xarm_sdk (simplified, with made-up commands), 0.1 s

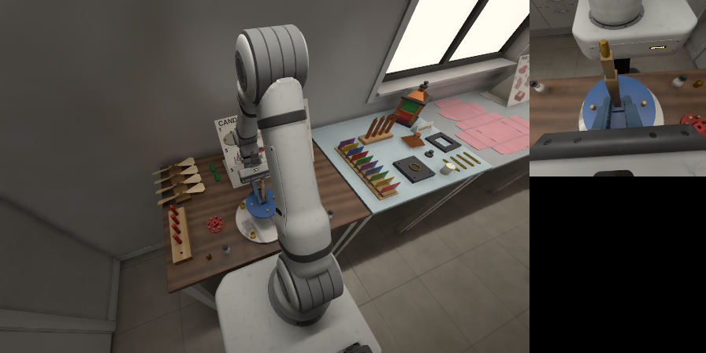R 353 -6 137, -71 -1 -70, -2 100 0, 19. Base. Camera -5 123 728, 59 -22 -78, -36 -93 0
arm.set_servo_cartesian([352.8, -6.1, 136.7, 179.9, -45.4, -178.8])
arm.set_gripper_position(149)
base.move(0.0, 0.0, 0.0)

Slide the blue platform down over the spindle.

arm.set_servo_cartesian([354.1, -5.6, 112.6, 179.5, -44.8, -179.0])
arm.set_gripper_position(86)
